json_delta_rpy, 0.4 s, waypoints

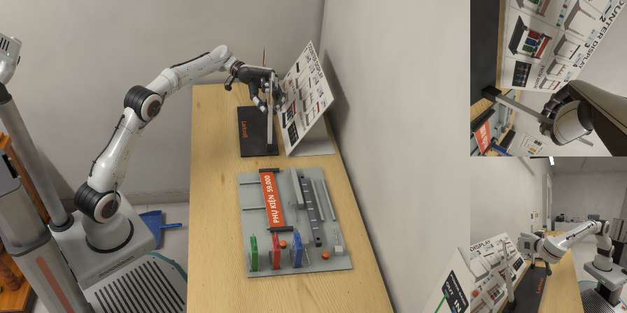R 721 -92 206, -44 -87 -24, 89 -45 -1, 10, tips 22 51 176, 34 83 178, 8 82 177, -15 61 80, -31 60 72. Base. Camera -112 -1056 1168, 42 60 -68, 80 -60 -3

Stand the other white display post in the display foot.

{"arm": {"position": {"x": 0.3, "y": -0.2, "z": -10.4}, "grip": 0.00, "thumb": {"thumb_x": 4.2, "thumb_y": 30.0, "thumb_z": -12.0}, "index": {"index_x": -3.2, "index_y": -16.2, "index_z": -6.0}, "middle": {"middle_x": -0.7, "middle_y": -12.9, "middle_z": -6.0}, "ring": {"ring_x": 0.4, "ring_y": -0.3, "ring_z": -0.3}, "little": {"little_x": 0.7, "little_y": 0.0, "little_z": -0.1}}, "base": {"forward": -0.2, "left": 0.2, "turn_left": 0.0}}
